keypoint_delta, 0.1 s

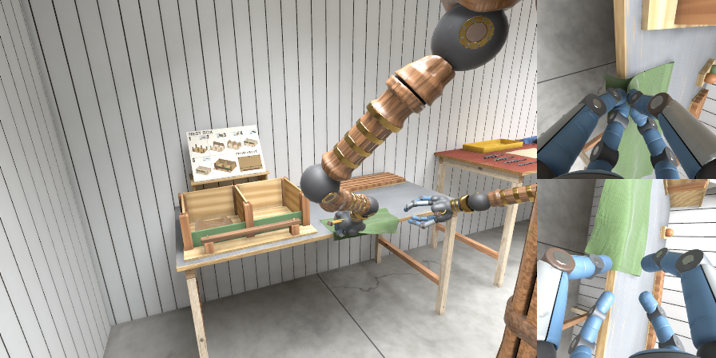R 652 631 1323, -71 40 58, 29 -58 76, 60, tips 0 -40 179, 40 0 179, 0 40 179, -39 0 179. L 292 658 1253, -21 70 68, -82 -51 26, 0, tips 0 11 182, 12 -1 183, 0 -6 182, -14 3 175. Base. Camera 683, -2 30 96, 100 7 0

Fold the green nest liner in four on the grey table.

R500500500499503497501497503t500500500i500500500m500500500 L500500500t500461471i448501456m500551458r533497474 B500500500
